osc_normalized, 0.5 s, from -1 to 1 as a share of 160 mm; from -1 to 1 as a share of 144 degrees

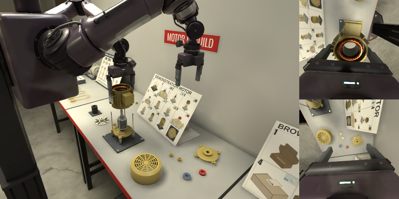R 536 -300 373, 0 0 -100, 98 -18 0, 110. L 365 -43 298, 0 0 -100, -99 11 0, 109. Base. Camera -110 -711 635, 64 64 -43, 71 -70 2

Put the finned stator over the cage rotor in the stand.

[0.000, 0.000, 0.000, 0.000, 0.000, 0.000, -1.00, 0.000, 0.001, -0.243, 0.001, 0.003, 0.000, -0.79, 0.000, 0.000, 0.000]
